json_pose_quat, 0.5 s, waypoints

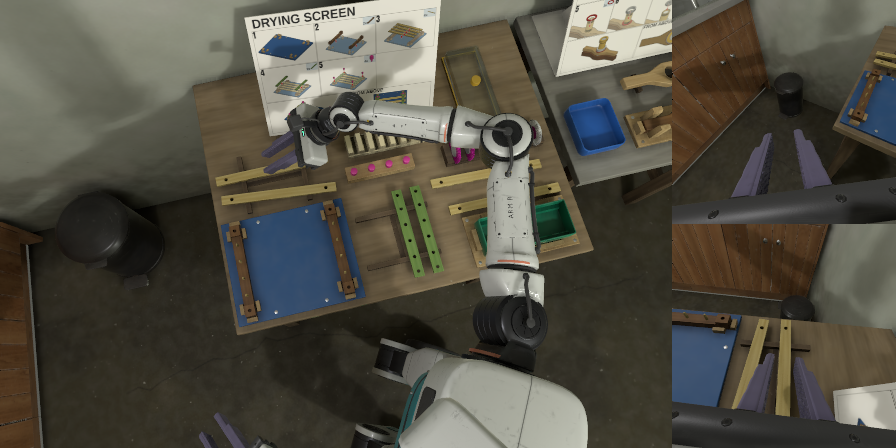R 583 -464 888, 62 32 -72, 46 -89 0, 30. L 475 95 975, 69 -25 -68, -34 -94 0, 31. Base. Camera 302 -119 1921, 8 -23 -97, -95 -31 -1
{"right": {"position": [0.583, -0.464, 0.888], "rotation": [0.088, -0.900, -0.218, -0.366], "gripper": 0.030}, "left": {"position": [0.475, 0.095, 0.975], "rotation": [0.069, 0.903, -0.157, 0.393], "gripper": 0.031}, "base": [0.000, 0.000, 0.000]}

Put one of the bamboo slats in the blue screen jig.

{"right": {"position": [0.582, -0.473, 0.877], "rotation": [0.101, -0.892, -0.250, -0.363]}}
